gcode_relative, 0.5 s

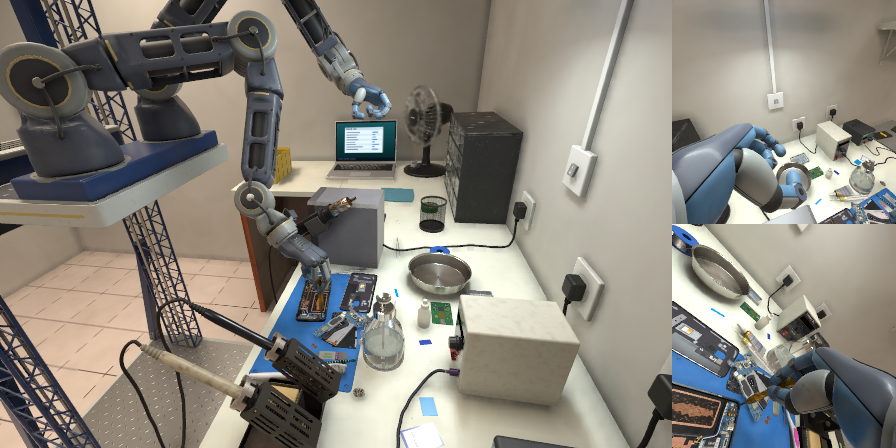R 640 -105 100, 12 -7 -99, 94 -32 14, 0, tips 14 36 103, 20 46 105, 3 48 105, -9 32 49. L 723 155 389, 0 -71 -71, -100 0 0, 14, tips 14 -21 91, 14 -58 92, 5 -36 62, -9 -34 55. Camera 813 -630 516, -21 87 -45, 98 20 -6

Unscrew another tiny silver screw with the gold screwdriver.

T1 G91 G1 X-1.4 Y-1.1 Z-1.1 A0.4 B0.2 C53.9 S0.0
T2 G91 G1 X0.1 Y-0.4 Z0.0 A0.0 B0.0 C0.0 S14.1
